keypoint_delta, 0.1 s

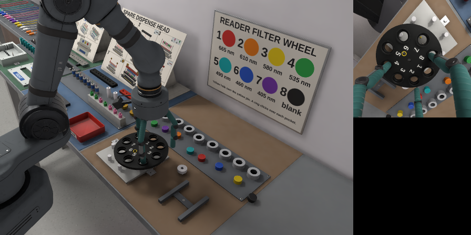R -56 633 718, 1 100 1, -65 0 76, 111. Base. Camera 705, 2 59 81, 100 -3 0

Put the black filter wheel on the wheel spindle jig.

R476503524477502496519500504 B500500500
